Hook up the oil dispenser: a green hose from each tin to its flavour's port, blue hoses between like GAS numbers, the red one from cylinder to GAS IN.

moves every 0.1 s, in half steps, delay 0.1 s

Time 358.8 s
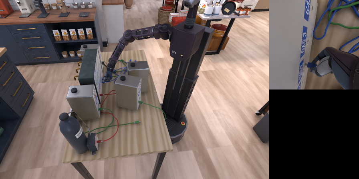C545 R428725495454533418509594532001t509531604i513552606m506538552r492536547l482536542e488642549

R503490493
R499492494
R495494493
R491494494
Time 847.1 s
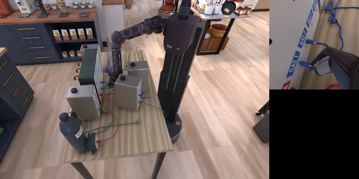C545 R435726476443558442492566574000t513530605i515546606m506537562r492534555l482533550e468632520

Rl501500498
R497498496t503530485m500500497r500500498l501501498
R495498497r500500498
Rm500500497r500500498l500500498
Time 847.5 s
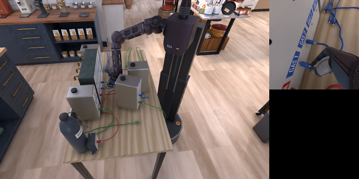C545 R435726476443558442492566574000t513530604i514544606m506537558r492534552l483533547e468632520

Rt504530485i507468481m500500497r500500498l500500498
hold
Rm500500498r500500498l500500498
hold
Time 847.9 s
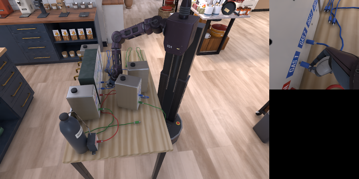C545 R435726476443558442492566574000t513530604i514544606m506537555r492534550l482534545e468632520

R495496497
R492492500m500501499r500501499l500501499
R490492500
R487494496
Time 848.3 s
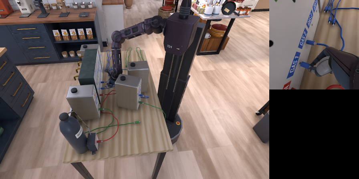C545 R435725477443558442492566574000t512530604i514543606m506537554r492534548l482534544e468631520

R484496493
R482496493t505531485m500500499r500501499l500501499
R482496491t505526489i505474486
R480496490t505520493i504479490m500500501
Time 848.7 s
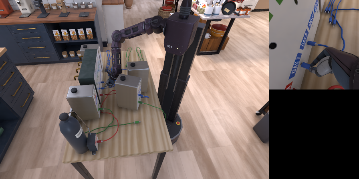C545 R434725477443558442492566574000t509530604i514542605m506538553r492535548l482535543e468631520

R479498488t505515495i503485493m500500502r500500501l501499501
R479498486t505510498i502490496m500499503r500500502l501499502
R479496486t505511497m500499503r500499503l501499503
Rm500499503r500499503l500499503e496496489
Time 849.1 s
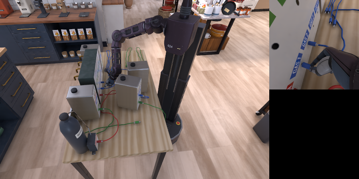C545 R434724477443559442492566575000t511532604i514544606m506537555r492535549l482534544e468631520

Rm500500503
Rr500500502
Rt501507498i502487495l500500501
hold
R482498491
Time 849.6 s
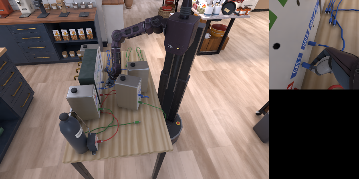C545 R434724477443559442492566575000t512534604i514544606m506537558r492534552l482534547e467630519

R484498493
R484498493
R482498493
R480498492
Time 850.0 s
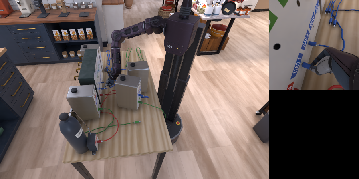C545 R434724477444559442492566574000t512534604i514544606m506537558r492534552l482534547e467630520

hold
R478498490
R475498488
hold
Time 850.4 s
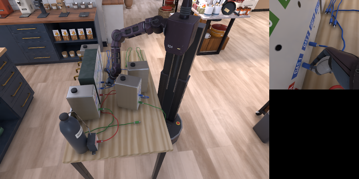C545 R433723477443558442492566574000t512534604i514543606m506537558r492534552l482534547e467629520

hold
hold
R492500491
R501498494
R509498496
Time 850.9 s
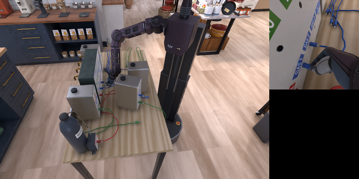C545 R432723477443558442492566574000t512534604i514543606m506537558r492534552l482534547e467629520

R514498499
R510498498
R502498498
R493498497m500500501
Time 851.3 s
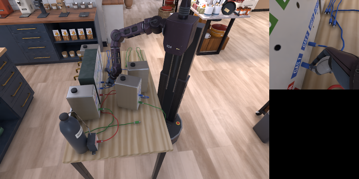C545 R434723477443558442492566574000t512534604i515542605m506537558r492534552l482534547e467629521

R491498498i501490496
Rt501502499i500496498r500500501l500500501
R497500496t501493500i499508500m500500502r500500502
R500500498t501487500i499516500m500500503r500499503l500500501
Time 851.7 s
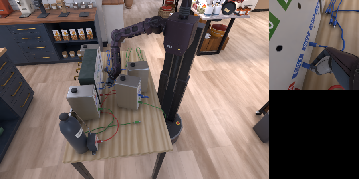C545 R433723477443558442492566574000t512534604i514542605m506537559r492534552l482534547e467629521

R502500498t501487501i499517500r500500502l500500501
R504502499i499515500r500500502l501499502
R506500501i499506500
R509496502t500499500i500501500l500500501
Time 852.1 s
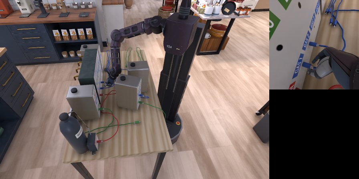C545 R433723477443558442492566574014t513521605i513558605m506537562r492534555l482533549e467629520

R509490506
R512486512
R515482515500498500500
R516476521502492500500l500499500
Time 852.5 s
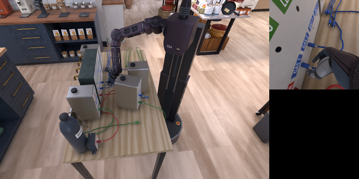C545 R435722478443558442492566574015t513520605i513559605m506537562r492534556l482533550e467628522

R517470527504484499500
R517464533506474501500
R517460535506466501500
R517458537509456504500
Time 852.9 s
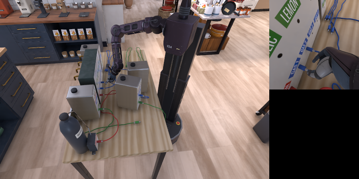C545 R438716483449560438484564575015t513520605i513559605m506537562r492534556l482532550e467622530

R518462539511448506500
R516468542516440509500
R516474542517434513500
R518480543518432519500
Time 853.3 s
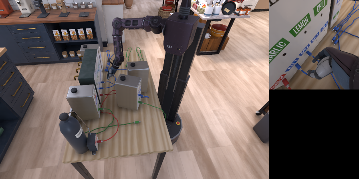C545 R442709491470564429456557569015t513520605i513559605m506537562r492534556l482532550e470613541

R520488543517432523500
R524496542513436526500
R526502542512438528500
R526504538510444529500
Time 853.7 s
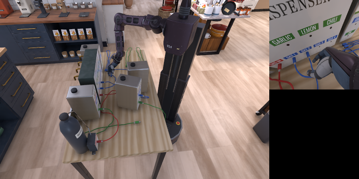C545 R446706500494570428421541546015t513520605i513559605m506537562r492534556l482532550e473608548

R522504532507450525500
R521504526504460522500
R518502519501468518500
R512502512500476512500
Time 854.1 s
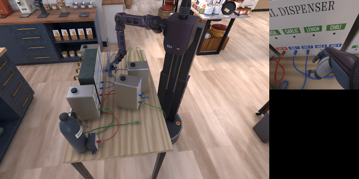C545 R451707508506574433404523516015t513520605i513559605m506537562r492534556l482532550e474607549

R510500508500484508500
R507500503
hold
hold
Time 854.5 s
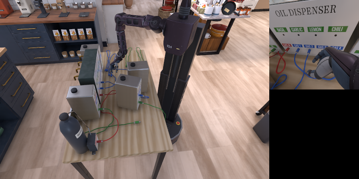C545 R453708510509574433401516504015t513520605i513559605m506537562r492534556l482532550e474608549

hold
hold
R499500496
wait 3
B497503499
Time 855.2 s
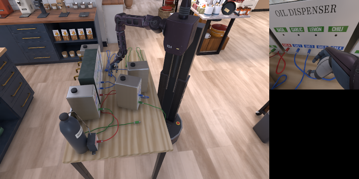C545 R453708510509574433401517505015t513520605i513559605m506537562r492534556l482532550e474608549

B490511494
B480522488
B470532484
B463539481
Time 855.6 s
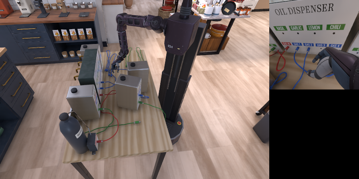C545 R458709512509574433402517506015t513520605i513559605m506537562r492534556l482532550e481608552

B462541479
B464539479
B469533483
B477524488
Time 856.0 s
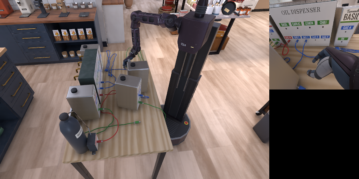C545 R484707525504574433402516512015t513520605i513559605m506537562r492534556l482532550e507608562

B488513493
hold
hold
hold
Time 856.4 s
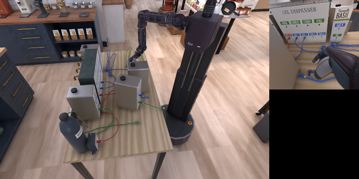C545 R493708528502574433402516515015t513520605i513559605m506537562r492534556l482532550e518608565

hold
hold
hold
hold
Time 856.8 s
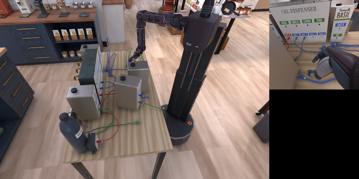C545 R493708528503574433402517515015t513520605i513559605m506537562r492534556l482532550e517608565

hold
R501508494500498502500
R504514491501496504500
R506526487501494506500
